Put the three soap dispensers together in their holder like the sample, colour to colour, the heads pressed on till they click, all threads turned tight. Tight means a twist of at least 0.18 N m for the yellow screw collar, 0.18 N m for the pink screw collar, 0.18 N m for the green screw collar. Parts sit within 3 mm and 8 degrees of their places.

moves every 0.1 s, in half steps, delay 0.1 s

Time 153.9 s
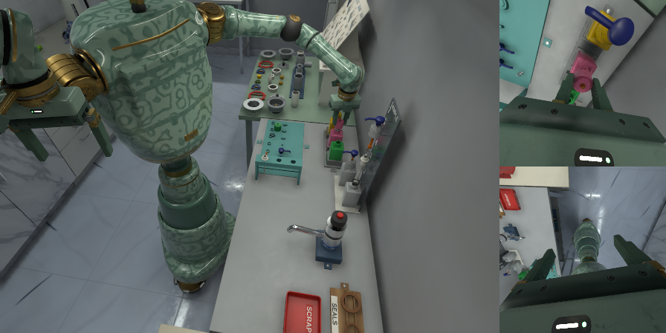C546 R418592348500600500400500492110e352569342 L593686488501600498600499509033e538603529

L501506502
L501506502
L500506500
L498506501
hold
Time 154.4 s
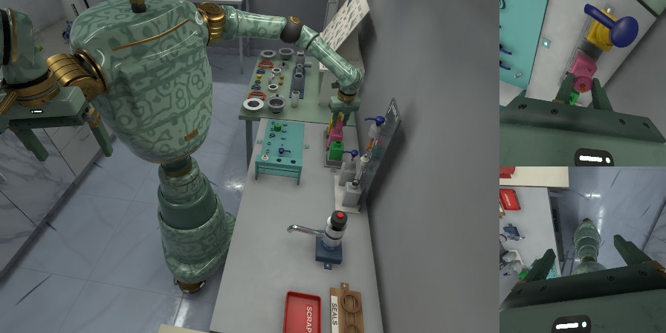C546 R418592348500600500400500492110e352569342 L593688489501600498600499509033e538604528

hold
hold
L500508500
L500514500500508500500
L499512498500544500500
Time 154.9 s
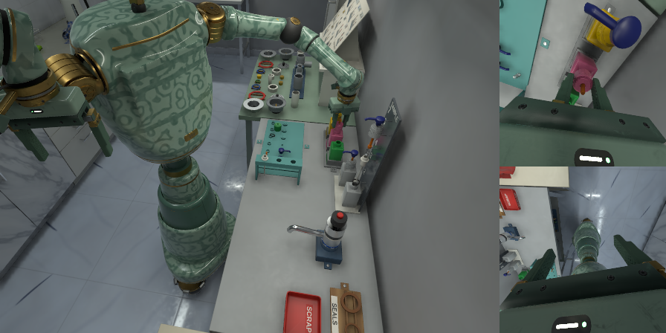C546 R418592348500600500400500492110e352569342 L593689489501600498600499508033e538605528

L499512498501584502500
L498512501503602501500
L500502500502604499500
L499502503500604500500
L499502503500604500500
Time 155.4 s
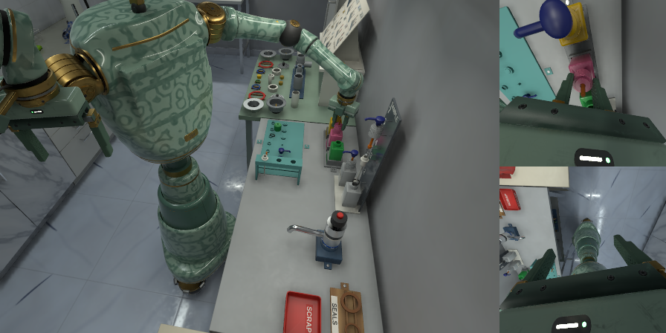C546 R418592348500600500400500492110e352569342 L593691488501600499574498432033e537607527

L499502503500606500500e500500500
L499502503500606500500
L498502501502604499500
L498502501503604501500
L499502503503606501500
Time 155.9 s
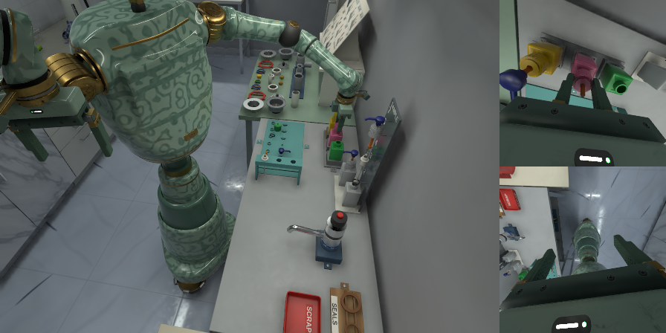C546 R418592348500600500400500492110e352568342 L593691488502600498483498402033e537608528

L499502503500604500500
L499502503502604499500
L499502503502604499500
L501502502503604501500e501500495
L501502502503606501500
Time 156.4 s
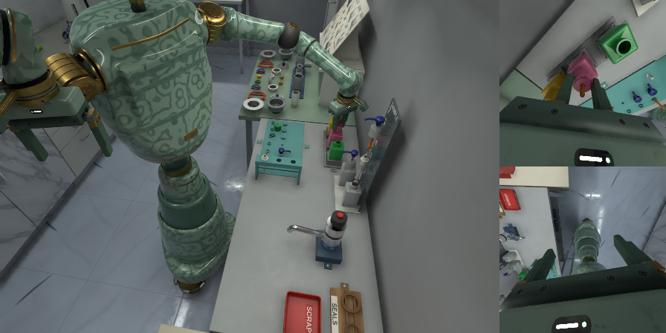C546 R418592348500600500400500492110e352568342 L593691488501600497408500461033e536610528

L499502503502606499500
L499502503501604497500
L501502502502604499500
L501502502502604499500
L501502502502604499500
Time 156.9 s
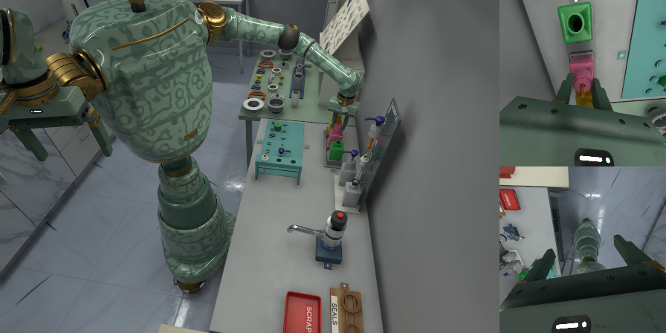C546 R418592348500600500400500492110e352568342 L593691488500600498418501557033e536611528

L501502502502604499500
L501502502501606497500e501498502
L501502502499606498500
L501502502500604500500
L501502502502604499500
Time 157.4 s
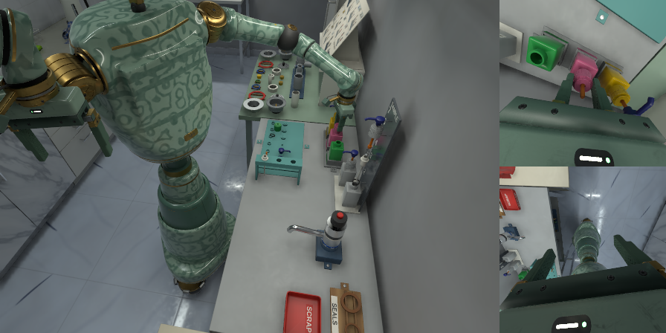C546 R418592348500600500400500492110e352568342 L593691488501600498504502600033e535611528

L501502502502604499500
L501502502500598500500
L500502500500560500500
L500500500502520499500
hold
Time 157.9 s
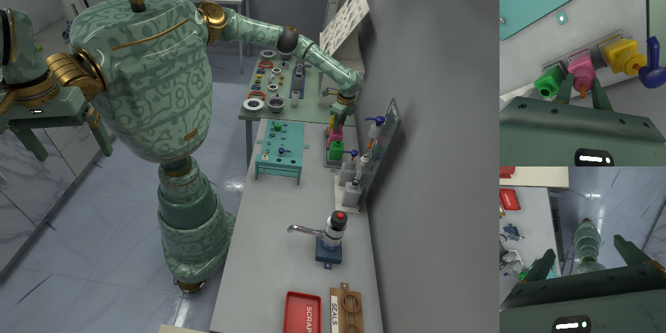C546 R418592348500600500400500492110e352568342 L593692488501600498572501569033e535613528

hold
L501502502500500500510
L501502502500500500509
hold
L500498500
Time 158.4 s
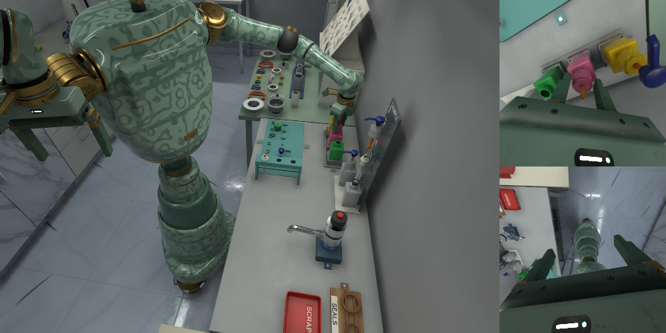C546 R418592348500600500400500492110e352568342 L593692489500600498573501569042e535613528

L500498500499492498500
L500498500499454498500
L500498500500412500500
L500498500500394500500e503490498
L500500500500392500500
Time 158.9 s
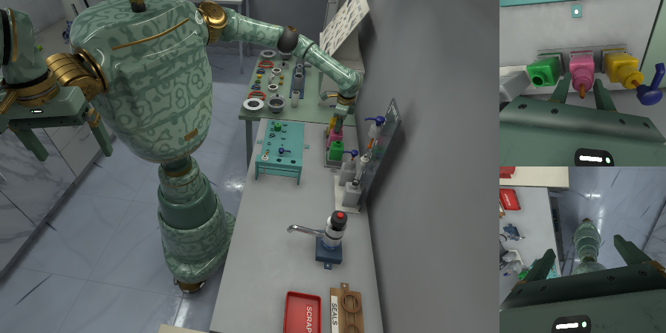C546 R418592348500600500400500492110e352568342 L593692488501600498535501594042e535613528

L498498501500392500500
L497500499498392501500
L500500500498392501500
L500500500500392500500
L500498500500392500500
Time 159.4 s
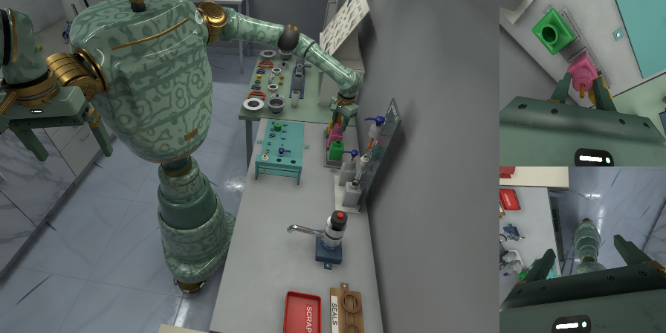C546 R418592348500600500400500492110e352568342 L593692489501600498437502578042e536612528

L498498501500392500500e504490500
L498498501500392500500
L500498500500392500500
L500500500500392500500
L500500500500392500500
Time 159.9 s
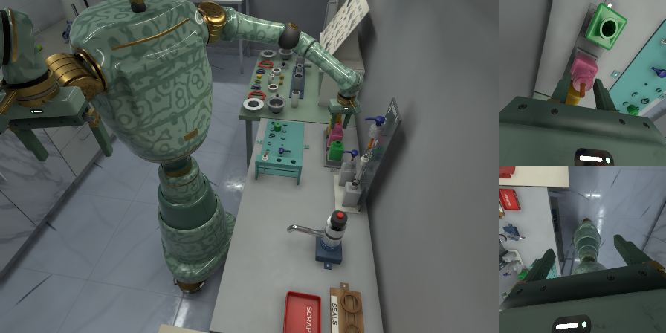C546 R418592348500600500400500492110e352568342 L593692489501600499401501485042e536610528

L500498500499392498500
L498498501497392499500
L498498501498392501500e503490501
L498500501500400500500
L500498500500438500500
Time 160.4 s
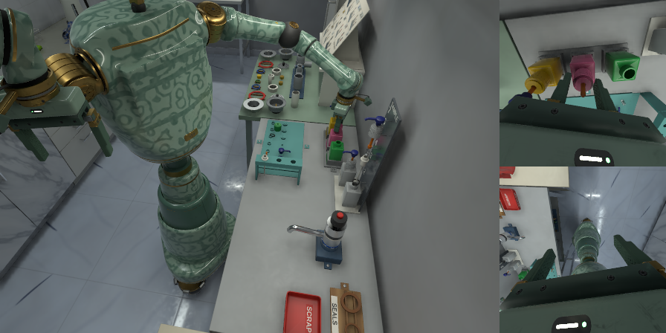C546 R418592348500600500400500492110e352568342 L593691488501600498461499408042e536609528

L500498500500478500500
hold
hold
L500500500498502501482
hold
L500500500500500500500
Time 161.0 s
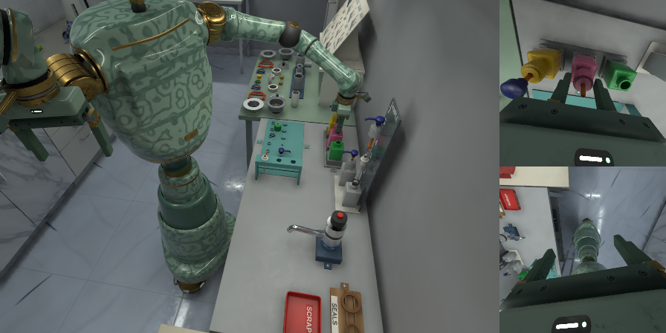C546 R418592348500600500400500492110e352568342 L593691488501600498479498402041e537608528

hold
L498500501500506500500
L498500501500542500500
L501500502500580500500
L500500500502594499500
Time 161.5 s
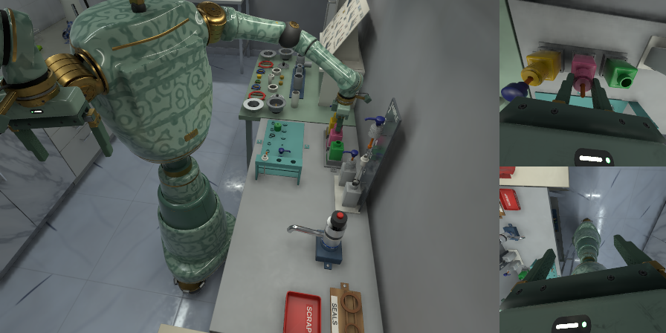C546 R418592348500600500400500492110e352568342 L593692488501600498465498406033e537609528

L498500501502596499500
L499500503500598500500
L499500503500598500500
L498500501502598499500e500498500
L500500500502598499500
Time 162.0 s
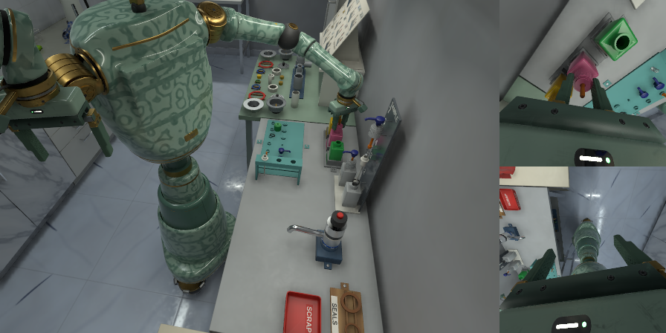C546 R418592348500600500400500492110e352568342 L593692488501600497404500471033e536610528

L501500502503598501500
L501500502503598501500
L499500503502598499500
L498500501502598499500
L498500501502598499500
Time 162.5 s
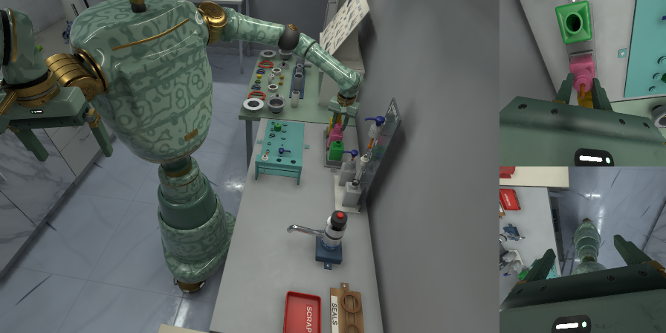C546 R418592348500600500400500492110e352568342 L593692488501600498420502560033e536611528

L498500501502598499500
L499500503502598499500e502498499
L501500502503598501500
L501500502503598501500
L500500500502598499500
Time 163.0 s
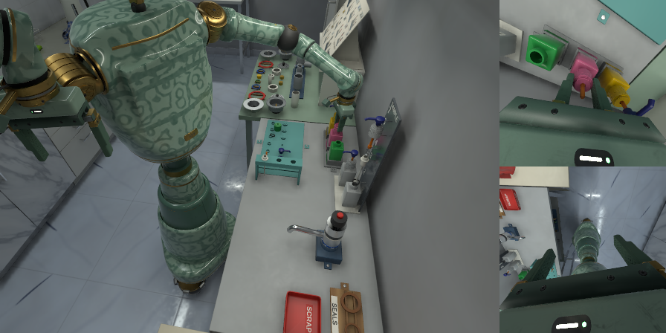C546 R418592348500600500400500492110e352568342 L593692488501600498502502600033e535612528

L498500501502598499500
L499500503502592499500
L499500503500556500500
L501500502500518500500
hold
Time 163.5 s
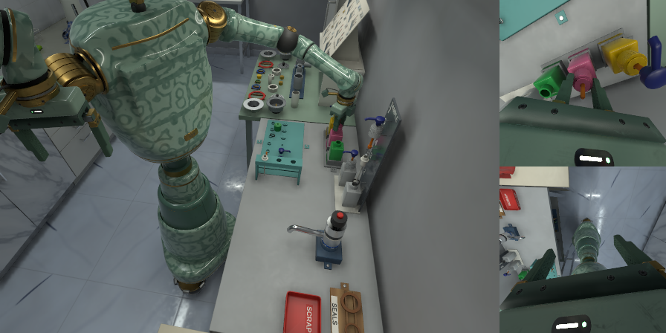C546 R418592348500600500400500492110e352568342 L593692488501600498572501570033e535613528

hold
L500500500502500499510
L500500500502500499509
hold
L500498500
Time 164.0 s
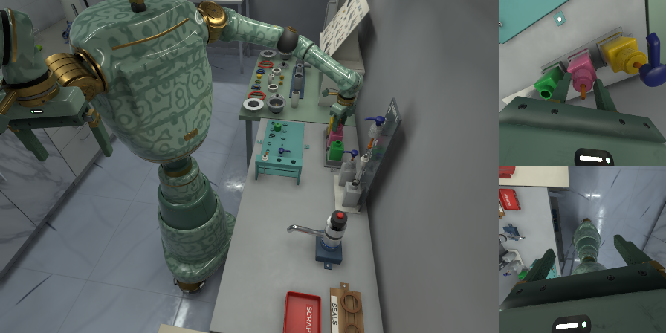C546 R418592348500600500400500492110e352568342 L593692489501600499574500567042e535613528

L500498500500494500500
L498498501500458500500
L498500501498418501500
L500500500497400499500e502490503
L500500500500398500500
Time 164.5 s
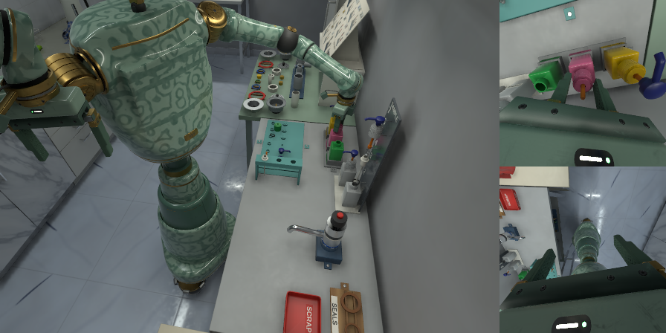C546 R418592348500600500400500492110e352568342 L593692488501600499557501582042e535613528

L500498500500398500500
L500498500500398500500
L498500501500398500500
L498500501500398500500
L500500500500398500500
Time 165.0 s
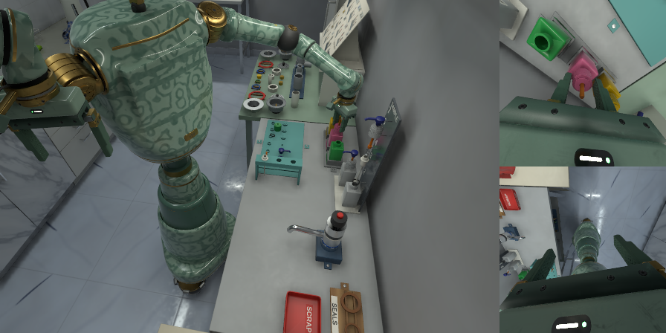C546 R418592348500600500400500492110e352568342 L593692488501600498455502589042e536612528

L500500500500398500500
L500498500500400500500e503490498
L498498501499400498500
L498498501497398499500
L500500500498398501500
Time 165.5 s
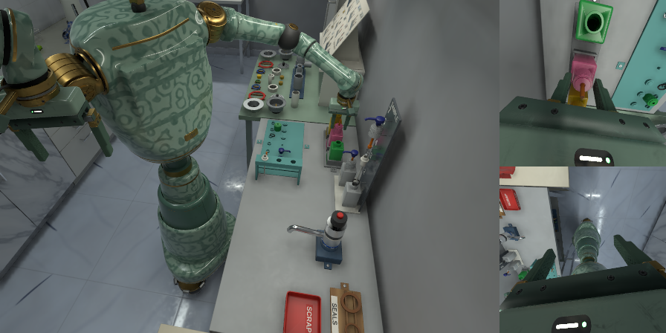C546 R418592348500600500400500492110e352568342 L593692489501600499401502513042e536610528

L500500500500398500500
L500498500500398500500
L500498500498398501500
L498500501498398501500e503490498
L498500501500400500500
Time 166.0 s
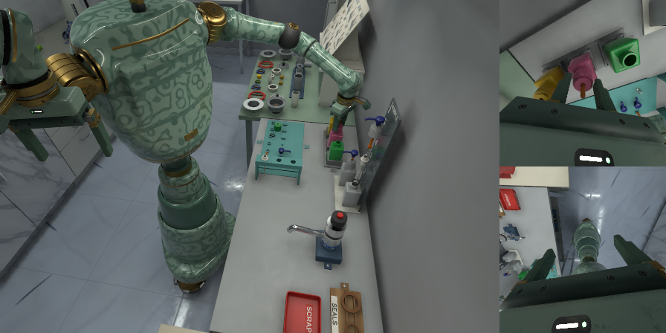C546 R418592348500600500400500492110e352568342 L593692488501600498427500431042e536610528

L500498500500408500500
L500500500500442500500
L500498500500478500500
hold
hold
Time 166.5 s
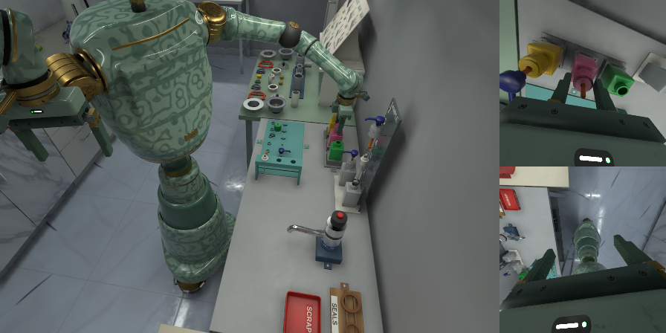C546 R418592348500600500400500492110e352568342 L593692488501600499494499400042e537608527

L500500500500502500482
hold
hold
hold
L498500501500506500500
